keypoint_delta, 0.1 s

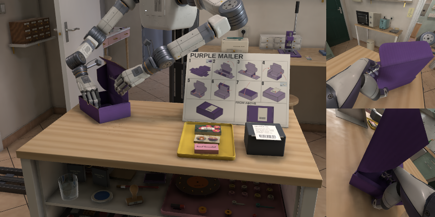R -326 523 1488, 6 100 2, 55 -2 -84, 67, tips 15 8 124, 21 86 125, 4 95 126, -13 86 121, -27 88 109. L -167 409 1397, -37 74 56, 84 0 55, 49, tips 15 -16 124, 21 -81 126, 4 -78 125, -12 -79 122, -27 -80 109. Base. Camera 541, 0 34 94, 100 1 0

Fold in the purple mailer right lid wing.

R497528500505491509487505536t500500500i500500500m499480503r500501500l500500500 L496503497499500499506500505t500500500i501503500m500500500r500499500l500500500 B500500500
